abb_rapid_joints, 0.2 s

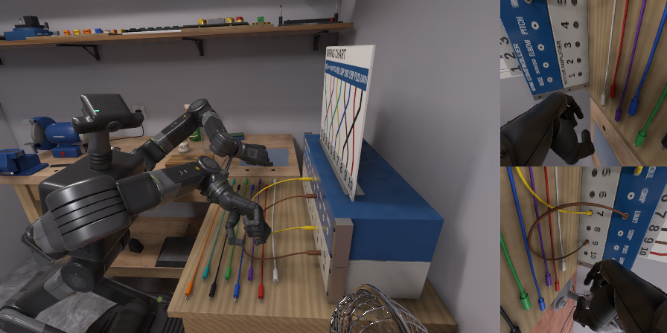R joints 140 29 -114 112 63 -98 41, 554 -216 91, 14 -80 -58, 97 22 -7, 12, tips 17 28 107, 17 66 108, 7 44 74, -10 41 66, -22 39 59. L joints 140 38 -115 114 59 -98 38, 555 274 88, 10 80 -59, -98 17 6, 12, tips 18 -28 106, 18 -66 108, 6 -43 74, -10 -41 65, -22 -39 59. Torso joints 137. Base. Camera 612 -694 513, -9 91 -41, 100 8 -4
T_ROB_R: MoveAbsJ [140.2,29.3,-113.6,111.9,62.6,-98.1,41.5], vmax, fine, tool0;
T_ROB_R: g_MoveTo 12.4;
T_ROB_R: Set_thumb [17.1,27.6,106.6];
T_ROB_R: Set_index [17.3,66.4,107.9];
T_ROB_R: Set_middle [6.7,43.7,73.8];
T_ROB_R: Set_ring [-10.4,40.6,65.8];
T_ROB_R: Set_little [-21.8,39.2,59.3];
T_ROB_L: MoveAbsJ [139.8,38.2,-114.6,113.9,58.6,-97.7,38.2], vmax, fine, tool0;
T_ROB_L: g_MoveTo 12.2;
T_ROB_L: Set_thumb [17.7,-27.7,106.4];
T_ROB_L: Set_index [17.5,-66.3,107.7];
T_ROB_L: Set_middle [6.4,-43.4,73.8];
T_ROB_L: Set_ring [-9.7,-40.7,65.4];
T_ROB_L: Set_little [-21.6,-39.3,59.0];
Set_torso [137.2];
Set_base [0.0,0.0,0.0];

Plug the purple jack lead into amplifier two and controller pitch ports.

T_ROB_R: MoveAbsJ [138.6,27.1,-114.2,110.2,62.7,-100.6,46.1], vmax, fine, tool0;
T_ROB_R: g_MoveTo 12.5;
T_ROB_R: Set_thumb [17.0,27.5,106.6];
T_ROB_R: Set_index [17.3,66.9,108.0];
T_ROB_R: Set_middle [6.7,43.8,73.1];
T_ROB_R: Set_ring [-10.4,39.9,66.2];
T_ROB_R: Set_little [-21.5,39.3,59.3];
T_ROB_L: MoveAbsJ [139.1,38.0,-115.4,113.9,58.0,-98.2,40.7], vmax, fine, tool0;
T_ROB_L: g_MoveTo 12.5;
T_ROB_L: Set_thumb [17.7,-27.5,106.1];
T_ROB_L: Set_index [17.6,-66.3,107.6];
T_ROB_L: Set_ring [-9.7,-40.6,64.8];
T_ROB_L: Set_little [-21.5,-39.2,58.7];
Set_base [-0.1,0.0,0.0];
